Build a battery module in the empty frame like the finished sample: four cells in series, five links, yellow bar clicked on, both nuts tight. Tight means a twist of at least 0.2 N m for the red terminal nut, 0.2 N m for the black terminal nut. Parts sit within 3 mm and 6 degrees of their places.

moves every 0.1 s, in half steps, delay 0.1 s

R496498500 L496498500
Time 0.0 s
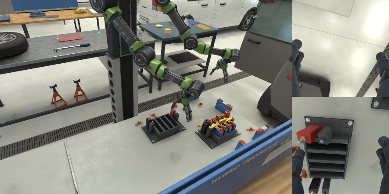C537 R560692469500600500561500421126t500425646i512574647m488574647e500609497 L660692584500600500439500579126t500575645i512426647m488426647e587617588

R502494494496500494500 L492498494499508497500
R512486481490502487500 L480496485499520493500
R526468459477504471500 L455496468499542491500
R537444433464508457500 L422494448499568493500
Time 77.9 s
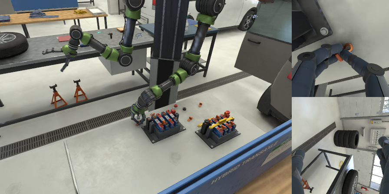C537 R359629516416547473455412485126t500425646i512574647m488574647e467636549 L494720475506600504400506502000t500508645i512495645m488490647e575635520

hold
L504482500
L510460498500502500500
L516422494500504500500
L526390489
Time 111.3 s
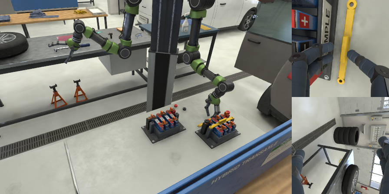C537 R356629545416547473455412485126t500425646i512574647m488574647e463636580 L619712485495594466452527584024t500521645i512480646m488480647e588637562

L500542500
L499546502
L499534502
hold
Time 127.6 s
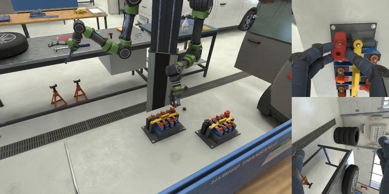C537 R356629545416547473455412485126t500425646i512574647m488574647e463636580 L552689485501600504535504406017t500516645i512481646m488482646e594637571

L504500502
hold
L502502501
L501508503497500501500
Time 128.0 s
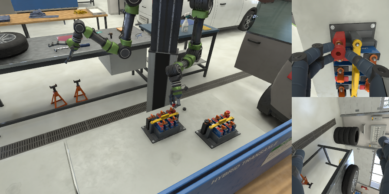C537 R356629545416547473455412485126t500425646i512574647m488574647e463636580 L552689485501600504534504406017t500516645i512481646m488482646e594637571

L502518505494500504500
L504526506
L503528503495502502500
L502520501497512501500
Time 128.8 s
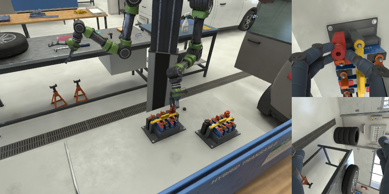C537 R356629545416547473455412485126t500425646i512574647m488574647e463636580 L552694486500600502518502402017t500516645i512482646m488483646e595636575

L502502501499546502500t500489496i500510497m500510497
L502502501497532501500
hold
hold
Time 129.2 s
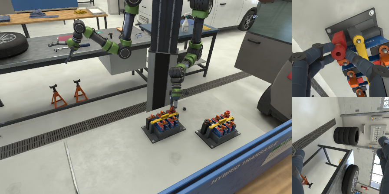C537 R356629545416547473455412485126t500425646i512574647m488574647e463636580 L552694486500600501498501400016t500516645i512482646m488483646e596636577

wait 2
Lt500492498i500508498m500507498
L504500502t500497499i500503499m500502499
Lt500501500i500499500m500499500
Lt500502500i500498500m500498500
Lt500503500i500497500m500497500
Lt500504500i500496500m500496500
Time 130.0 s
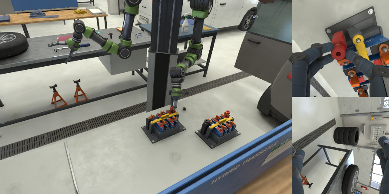C537 R356629545416547473455412485126t500425646i512574647m488574647e463636580 L552694485500600501497501400021t500518645i512479646m488481646e596636577

Lt500508500i500493500m500492500
Lt500507500i500496500
Lm500496500
hold
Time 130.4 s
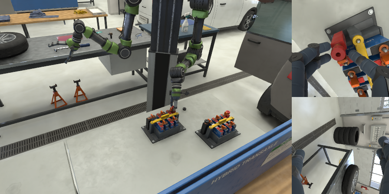C537 R356629545416547473455412485126t500425646i512574647m488574647e463636580 L552694485500600501497501400034t500525645i512474646m488474646e596636577

L502498501t500501500
L502496501
L502492501
L497490503500488500500
L490488502500476500500
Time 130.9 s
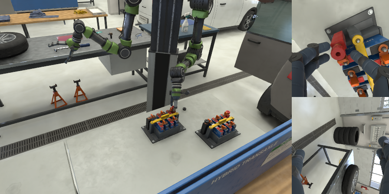C537 R356629545416547473455412485126t500425646i512574647m488574647e463636580 L552693485500600501499501400036t500527645i512474646m488474646e596636577

L486486503500466500500
L484486502500462500500
L483486504500462500500
L483486504498462499500
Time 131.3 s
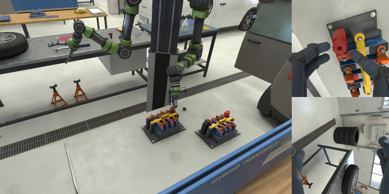C537 R356629545416547473455412485126t500425646i512574647m488574647e463636580 L549691486500600501518501402036t500527645i512474646m488474646e595636574

L483486504498460499500
L483488510498462499500
L473494539500472500500
L467504569
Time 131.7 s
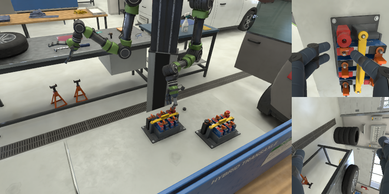C537 R356629545416547473455412485126t500425646i512574647m488574647e463636580 L546690487500600500537500407036t500527645i512474646m488474646e594637571

L477522566
L499538545
L527534529
L549520523
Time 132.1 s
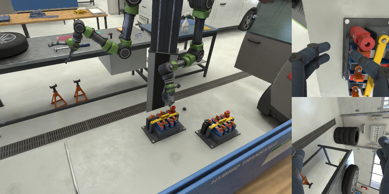C537 R356629546416547473455412485126t500425646i512574647m488574647e463636580 L544694496500600500539500408036t500527645i512474646m488474646e598636573

L558504507
L561500489t500504501
L546498467t500507502
L524498452t500511503
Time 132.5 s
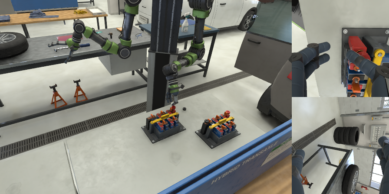C537 R355629546416547473455412485126t500425646i512574647m488574647e463636580 L552694496500600500539500408028t500519643i512474646m488474646e601635578

L494500446t500513503
L472498447t500515503
L464490452t500512502
L469482465
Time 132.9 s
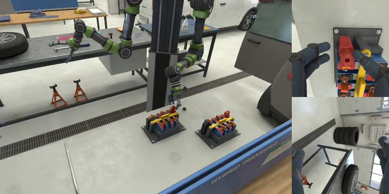C537 R356629545416547473455412485126t500425646i512574647m488574647e463636580 L551694488500600500540500408042t500533646i512474646m488474646e596636573

L475472481t500497500
L476468501t500494499
L469478539t500494499
L465494568t500496499
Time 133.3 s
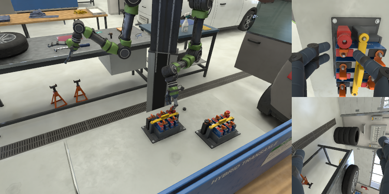C537 R355629545416547473455412485126t500425646i512574647m488574647e463636580 L546690487500600500539500408039t500529646i512474646m488474646e594637570

L478520564
L497540544
L523536527
L546520524
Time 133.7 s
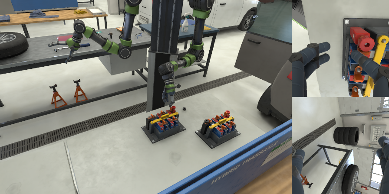C537 R356629545416547473455412485126t500425646i512574647m488574647e463636580 L544694496500600500539500408037t500528645i512474646m488474646e598636573

L559504509
L563500489
L549498466t500507502
L525498450t500510502
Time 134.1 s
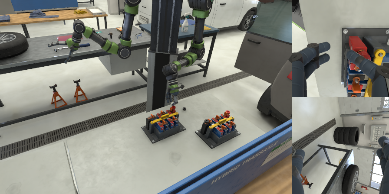C537 R355629546416547473455412485126t500425646i512574647m488574647e463636580 L552694496500600500539500408028t500519643i512474646m488474646e601635578

L494500446t500513503
L472498447t500514503
L464490452t500511502
L471484466
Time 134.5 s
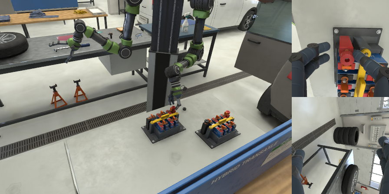C537 R356629545416547473455412485126t500425646i512574647m488574647e463636580 L551694488500600500540500408042t500533646i512474646m488474646e596636573

L486484481t500498500
Lt500494499
hold
hold
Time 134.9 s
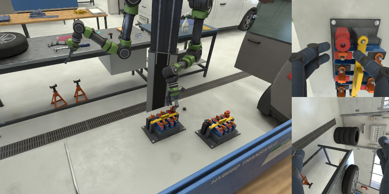C537 R355629546416547473455412485126t500425646i512574647m488574647e463636580 L549692486500600500539500408038t500529646i512474646m488474646e594637571

Lt500498500
hold
hold
hold
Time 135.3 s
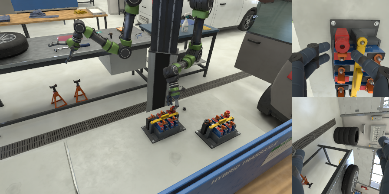C537 R356629545416547473455412485126t500425646i512574647m488574647e463636580 L549692486500600500539500408036t500527646i512474646m488474646e594637571

L492486503
L481476509
L466480540
L461496568
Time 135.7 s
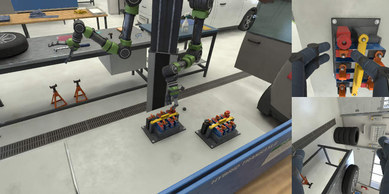C537 R356629545416547473455412485126t500425646i512574647m488574647e463636580 L546690487500600500539500408036t500527646i512474646m488474646e594637570

L475522565
L497540544
L527534529
L549520523
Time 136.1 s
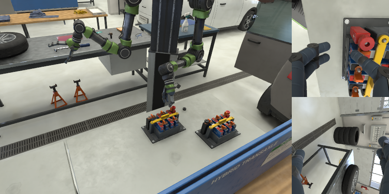C537 R356629545416547473455412485126t500425646i512574647m488574647e463636580 L544694495500600500539500408036t500527646i512474646m488474646e598636573

L559504509
L563500489
L546500467t500507501
L524500452t500511502
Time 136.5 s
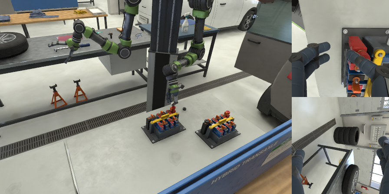C537 R355629546416547473455412485126t500425646i512574647m488574647e463636580 L552694496500600500539500408028t500518643i512474646m488474646e601635578

L494500446t500513502
L472498447t500515503
L464490452t500512502
L469482465t500504501
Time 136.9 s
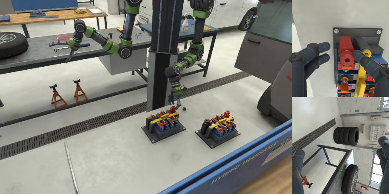C537 R356629545416547473455412485126t500425646i512574647m488574647e463636580 L551694488500600500540500408042t500533646i512474646m488474646e596636573

L475470481t500498500
L476464501t500494499
L469474539t500494499
L465494568
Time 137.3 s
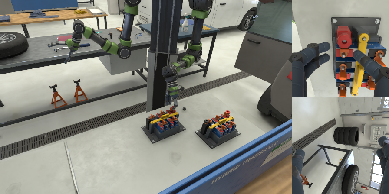C537 R355629545416547473455412485126t500425646i512574647m488574647e463636580 L546690487500600500539500408039t500529646i512474646m488474646e594637570

L476522564t500498500
L497542544
L525538528
L546520524
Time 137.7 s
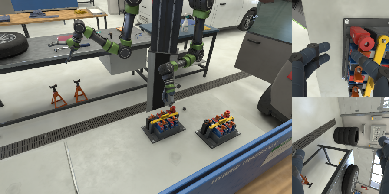C537 R356629545416547473455412485126t500425646i512574647m488574647e463636580 L544694495500600500539500408037t500527645i512474646m488474646e598636573

L559504509
L563500489
L549500466t500507501
L525500450t500510502
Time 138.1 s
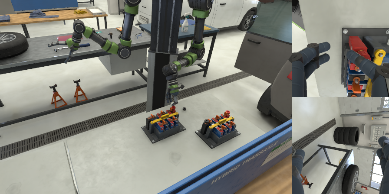C537 R355629546416547473455412485126t500425646i512574647m488574647e463636580 L552695496500600500539500408028t500519643i512474646m488474646e601635578

L494500446t500513503
L472498447t500514503
L464490452t500511502
L469482465
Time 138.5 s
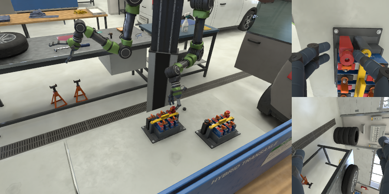C537 R356629545416547473455412485126t500425646i512574647m488574647e463636580 L551695488500600500540500408042t500532646i512474646m488474646e596636573

L475470483t500498500
L476464501t500494499
L470474540
L465492568
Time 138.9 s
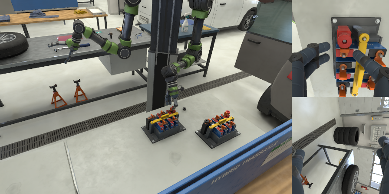C537 R355629546416547473455412485126t500425646i512574647m488574647e463636580 L546690487500600500539500408038t500529646i512474646m488474646e594637570

L477522566t500498500
L495542543
L525538528
L547522522
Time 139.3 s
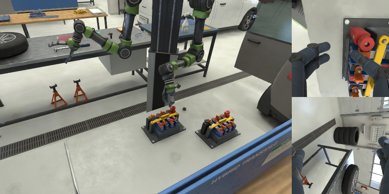C537 R356629545416547473455412485126t500425646i512574647m488574647e463636580 L544694495500600500539500408036t500527646i512474646m488474646e598636573

L559506509
L563500489
L548498468t500507501
L525498450t500511502
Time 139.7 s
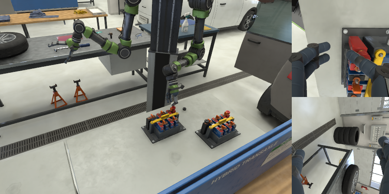C537 R355629546416547473455412485126t500425646i512574647m488574647e463636580 L552695496500600500539500408028t500519643i512474646m488474646e601635578

L494500446t500513503
L472498447t500514503
L464490452t500511502
L471486466
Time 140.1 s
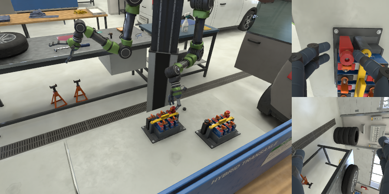C537 R356629545416547473455412485126t500425646i512574647m488574647e463636580 L551695488500600500540500408042t500532646i512474646m488474646e596636573

L486484481t500498500
Lt500495499
Lt500494499
hold
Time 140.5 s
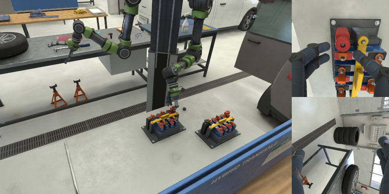C537 R355629546416547473455412485126t500425646i512574647m488574647e463636580 L549693486500600500539500408039t500529646i512474646m488474646e594637571

hold
L501500498
hold
hold
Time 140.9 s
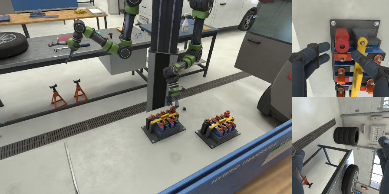C537 R356629545416547473455412485126t500425646i512574647m488574647e463636580 L549693486500600500539500408037t500528645i512474646m488474646e594637571

hold
L501500503
hold
R504498502 L502500501
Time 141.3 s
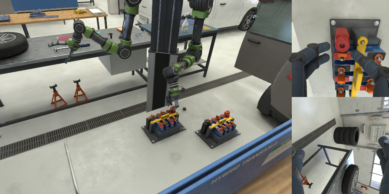C537 R356629545416547473455412485126t500425646i512574647m488574647e463636580 L549693486500600500539500408037t500528645i512474646m488474646e594637571

hold
hold
hold
hold
L491482505
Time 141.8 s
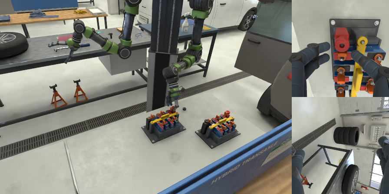C537 R356629545416547473455412485126t500425646i512574647m488574647e463636580 L549693485500600500539500408037t500528645i512474646m488474646e594637571

L481470514
L467474543
L462494571
L474522567
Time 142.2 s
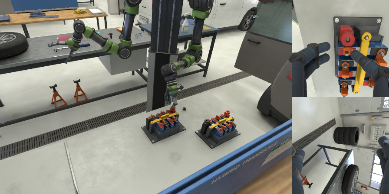C537 R356629545416547473455412485126t500425646i512574647m488574647e463636580 L544690490500600500539500408037t500528645i512474646m488474646e595636571

L496544546
L527538529500500500500
L549522523
L560506508
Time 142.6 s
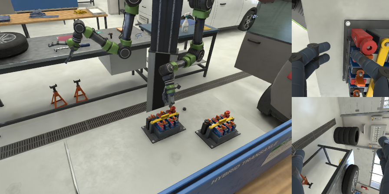C537 R356629545416547473455412485126t500425646i512574647m488574647e463636580 L545695497500600500539500408034t500525645i512474646m488474646e599636574

L561500489
L546498467
L524498452t500509502
L494498446t500511503
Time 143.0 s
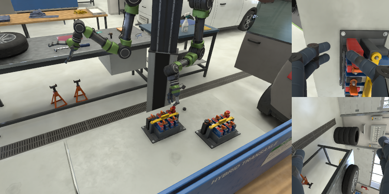C537 R356629546416547473455412485126t500425646i512574647m488574647e463636580 L553695495501600500540500408028t500519643i512474646m488474646e600635578

L472498447t500514503
L464490452t500513503
L466482462
L472470480t500499500
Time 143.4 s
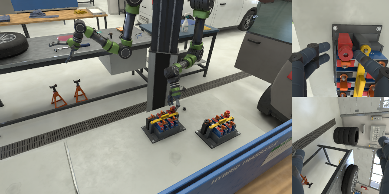C537 R356629545416547473455412485126t500425646i512574647m488574647e463636580 L550694487500600500540500408043t500533647i512474646m488474646e595636572

L474462500t500495499
L469472539t500494499
L466492570
L477522566
